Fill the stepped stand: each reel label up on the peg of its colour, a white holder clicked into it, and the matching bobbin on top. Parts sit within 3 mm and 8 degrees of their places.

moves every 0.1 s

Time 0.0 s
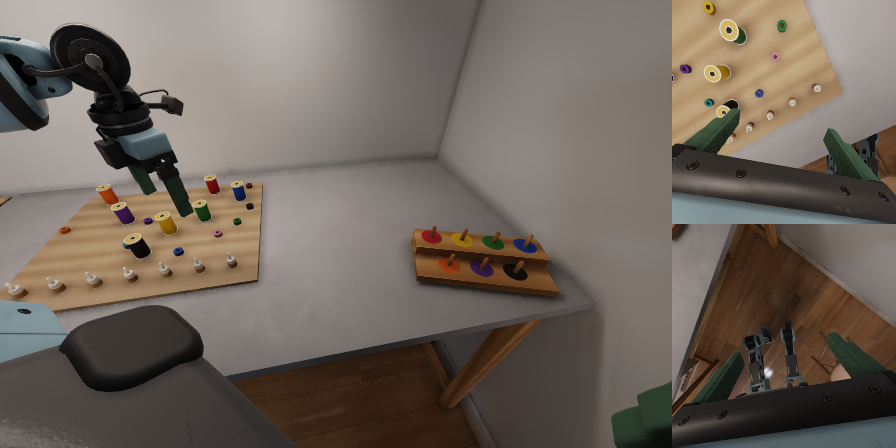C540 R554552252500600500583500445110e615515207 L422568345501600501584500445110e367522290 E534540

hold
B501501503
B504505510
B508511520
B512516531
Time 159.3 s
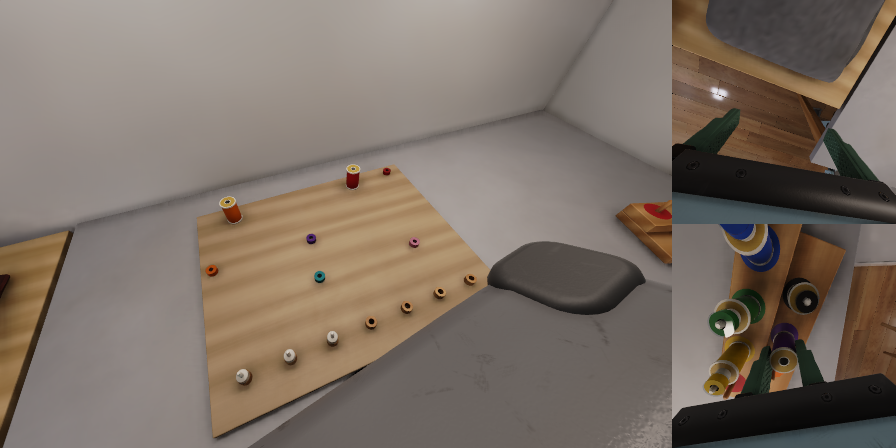C550 R687594327498600501556502417030e642538264 L361566214500600501586500551110e386520141 E470550

R500517500
R500510500
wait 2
R500501500
hold
R500501500500500500518
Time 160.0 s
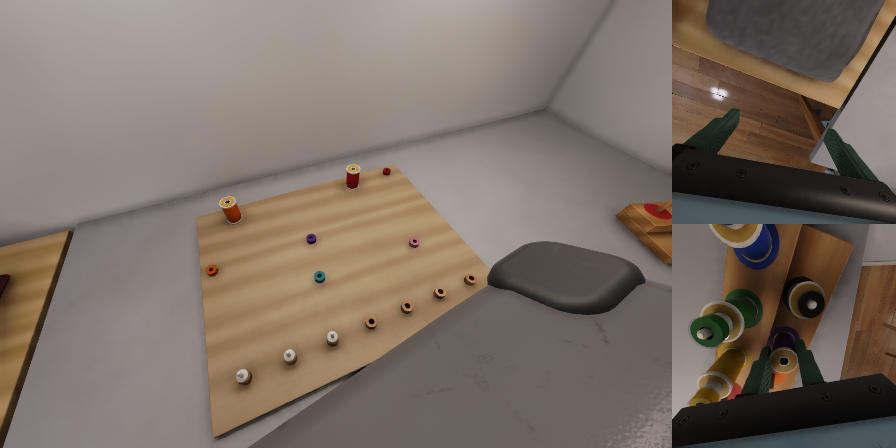C550 R687597327498600501556502417030e643540264 L361566214500600501586500551110e386520141 E470550

hold
hold
hold
R500498500
R500488500
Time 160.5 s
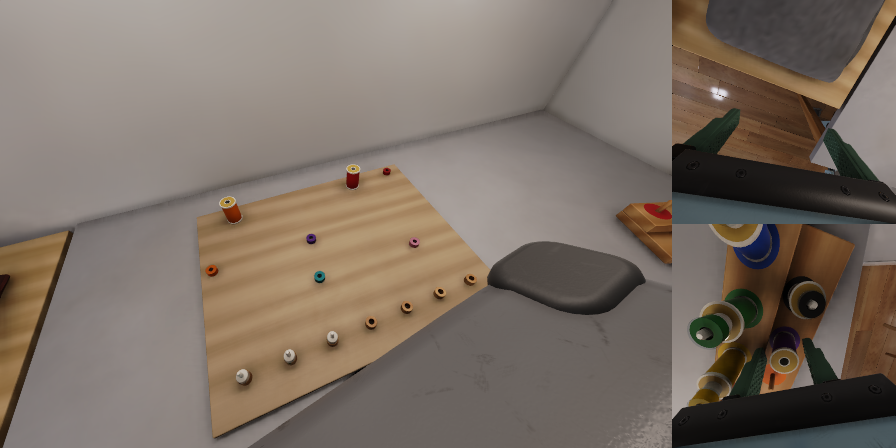C550 R687598327498600501556502417048e642540264 L361566214500600501586500551110e386520141 E470550

R500476500
R498460500e499491500
R493448500499499500500
R482443501499497500500
R470443502500495500500
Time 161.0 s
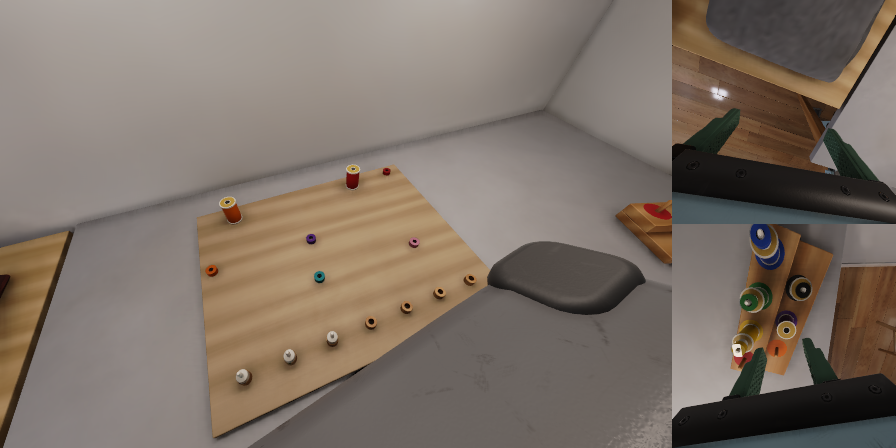C550 R685579327498600501557502418048e642533264 L361566214500600501586500551110e386520141 E470550

R455455503500494500500e497472482
R441472504500493500500e497473478
R432489505500493500500e497480479
R429501505500493501500e497484483
R428507504500493501500
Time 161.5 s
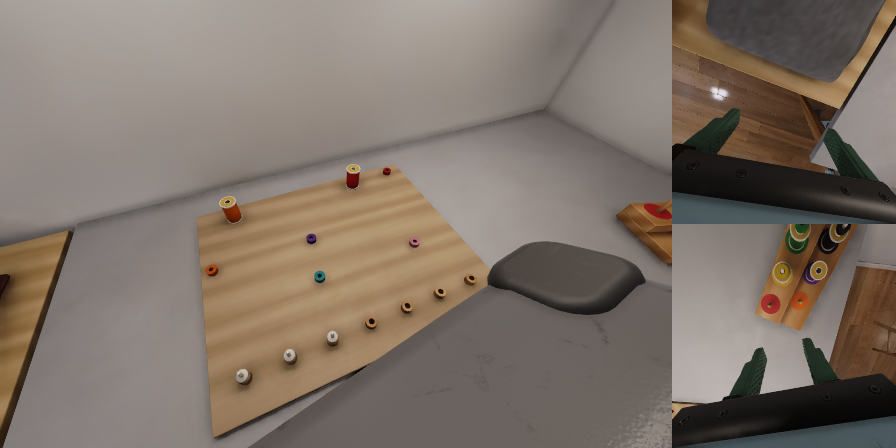C550 R653562329499600501567501426048e640521254 L361566214500600501586500551110e386520141 E470550

R428508504500494501500
R429508505500494501500
R428508505500493501500
R428508505500493501500e500506521
R428508504500494502500
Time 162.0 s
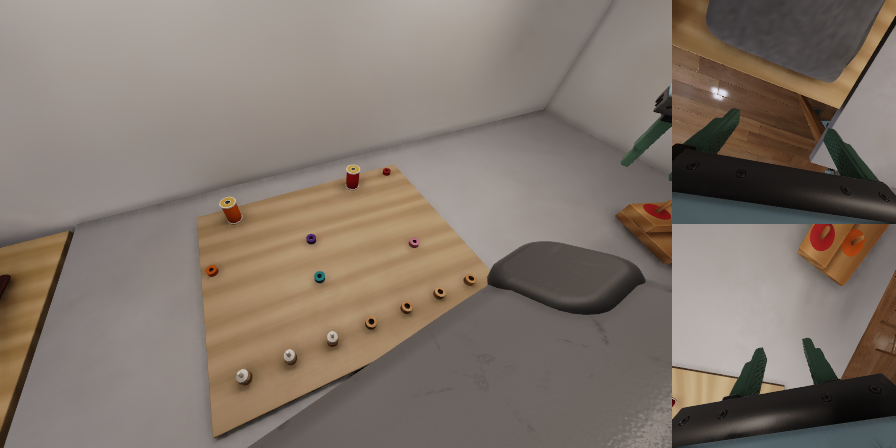C550 R616566331500600501575500434048e640520258 L361566214500600501586500551110e386520141 E470550

R428508504500494502500
R428508504499493501500
R428508504499493501500e491526555
R429508505500493501500e485539563
R433507505501494501500
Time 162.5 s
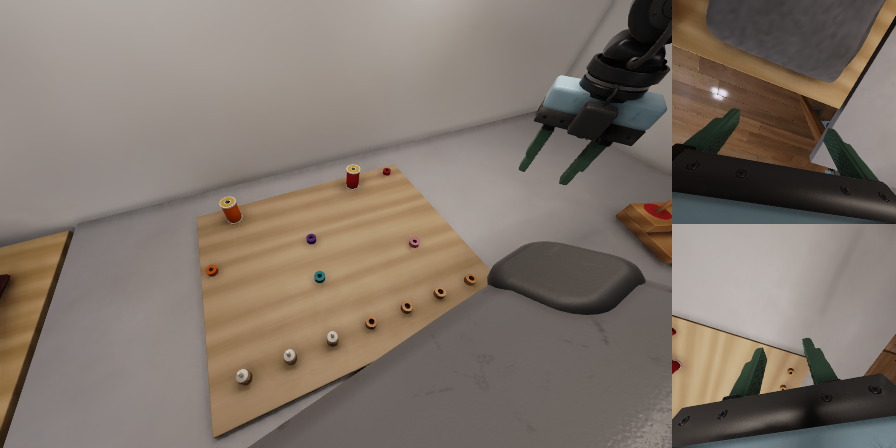C550 R578569333499600500583500444048e635531284 L361566214500600501586500551110e386520141 E470550

R437507504500495501500
R437507503499495501500e455545563
R433508504499494501500e446533558
R429507504500493500500e443514551
R429507504500493500500e445499542
